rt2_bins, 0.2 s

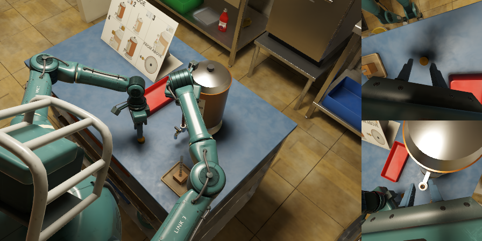R 554 184 256, 33 26 -90, 62 -78 0, 34. L 407 280 76, -17 -18 -97, 34 91 -23, 44. Base. Camera 76 -329 1120, 39 43 -82, 77 -64 3

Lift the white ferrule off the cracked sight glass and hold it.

0 128 128 128 128 128 128 176 128 129 136 118 141 151 153 128 128 128
